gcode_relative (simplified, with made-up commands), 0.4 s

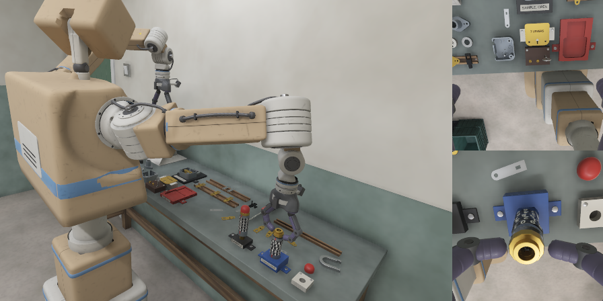R 358 -450 97, 0 0 -100, -12 -99 0, 35, tips 0 -26 130, 0 26 131. L 399 204 327, 0 0 -100, 0 -100 0, 126, tips 0 75 146, 0 -74 147. Base. Camera -252 -782 569, 70 64 -32, 69 -72 7

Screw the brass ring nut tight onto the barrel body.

T1 G91 G1 X0.0 Y-0.6 Z0.3 A-0.4 B-0.2 C-0.9 S25.3
T1 M100 (thumb) 0.0 4.9 0.0
T1 M100 (index) 0.0 -5.1 -0.1
